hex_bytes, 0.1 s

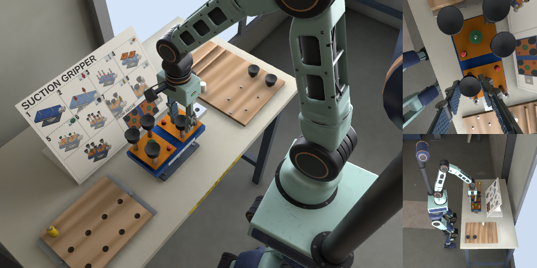R -52 820 618, 0 100 0, -78 0 63, 40. Base. Camera 1794, 0 82 57, 100 0 0

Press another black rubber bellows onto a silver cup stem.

800800800800800800982800800800
